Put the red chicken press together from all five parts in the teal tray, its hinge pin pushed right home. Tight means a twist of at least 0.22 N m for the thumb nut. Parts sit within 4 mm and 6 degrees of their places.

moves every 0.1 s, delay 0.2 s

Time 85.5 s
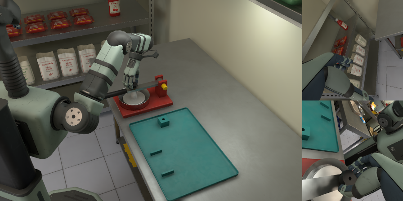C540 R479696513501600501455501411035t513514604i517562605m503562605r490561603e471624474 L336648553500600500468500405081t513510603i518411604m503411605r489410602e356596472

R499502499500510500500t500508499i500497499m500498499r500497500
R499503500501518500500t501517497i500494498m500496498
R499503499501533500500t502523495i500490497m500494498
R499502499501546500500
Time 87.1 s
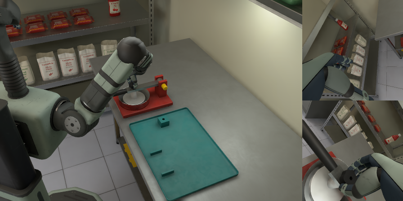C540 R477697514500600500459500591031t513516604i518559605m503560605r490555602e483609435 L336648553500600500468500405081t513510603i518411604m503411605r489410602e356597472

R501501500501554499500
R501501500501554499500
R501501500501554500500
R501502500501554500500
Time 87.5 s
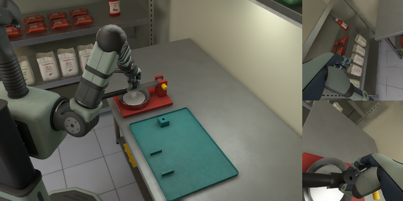C540 R477697514500600501535499594031t513516604i518559605m503560605r490555602e467601440 L336648553500600500468500405081t513510603i518411604m503411605r489410602e356597472

R502502499500555500500
R502501499500555500500
R501502498500555500500
R501502498501555500500
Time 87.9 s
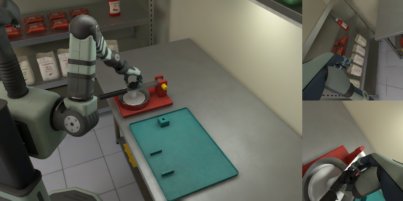C540 R478697515500600501595500532031t513516604i518559605m503560605r490555602e443602459 L336649553500600500468500405081t513510603i518411604m503411605r489410602e356597472

R501502497500554500500
R501502497500554500500
R500502497500554501500
R500502497500554501500
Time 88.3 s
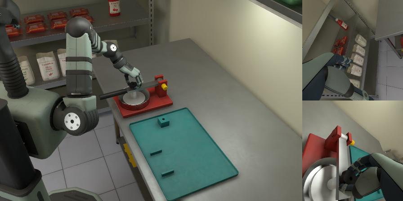C540 R479697514501600501593500464031t513516604i518558605m503560605r490555602e439609469 L336649553500600500468500405081t513510603i518411604m503411605r489410602e356597472

R499502497500544501500
R498502498500531501500
R499502498500517501500
hold
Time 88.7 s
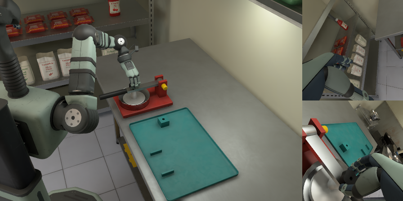C540 R480697514501600501540501409031t513516604i518558605m503560605r490555602e441623482 L336649554500600500468500405081t513510603i518411604m503411605r489410602e356596472

hold
hold
R499500499500498501500t500516497i499492498m501495499
R499498498500497501500t500505499i500497499m500498499
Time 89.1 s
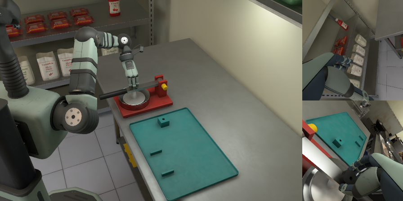C540 R480697514501600501531501405031t513516604i518558605m503560605r490555602e441624483 L336649553500600500468500405081t513510603i518411604m503411605r489410602e356596472

R499498498500496501500t500499500i500501500m499500500
R499497499500495500500m500501500r500501500
R499497499500490500500t499500500r500502500
R499498499500482500500t499500500i500501500m500501500r500502500
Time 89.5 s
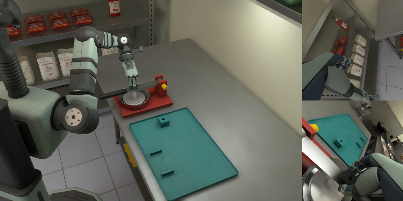C540 R480697513501600501535501406034t513514604i518560605m502561605r490555602e441623483 L336649554500600500468500405081t513510603i518411604m503411605r489410602e356597472

R500499499499467500500t499498500i500503500m500503500r500504500
R500500500499453500500t499494500i500508500m500507500r500508500
R499500500500447500500t499493500i500508500m500507500r500510500
R499499501500445500500t500497500r500510500
